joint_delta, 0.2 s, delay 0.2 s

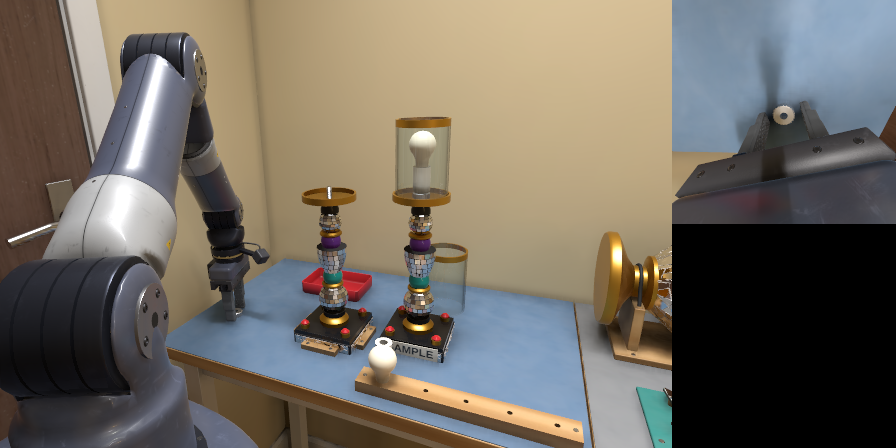R joints -29 57 78 -1 44 -80, 504 248 15, 1 0 -100, -94 -34 -1, 47. Torso joints 461. Base. Camera -122 -348 458, 84 45 -29, 46 -89 -4

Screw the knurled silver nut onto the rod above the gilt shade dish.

R502501498505502494475 B500500500
